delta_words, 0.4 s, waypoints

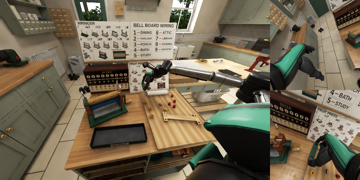R 70 359 547, -35 94 -3, -11 -1 99, 50, tips 14 3 125, 15 92 126, 6 45 63, -10 42 56, -22 41 51. L -494 67 101, 0 100 0, 49 0 -87, 96, tips 15 12 123, 21 -106 124, 4 -106 125, -13 -107 122, -28 -104 102. Base. Head -29 35. Camera 572, 1 59 81, 100 -1 0

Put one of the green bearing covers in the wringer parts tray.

R right 135 down 63 near 19 cw 18 close 15t501524499i502475499m500500501r500500500l501500500 L right 0 B500500500
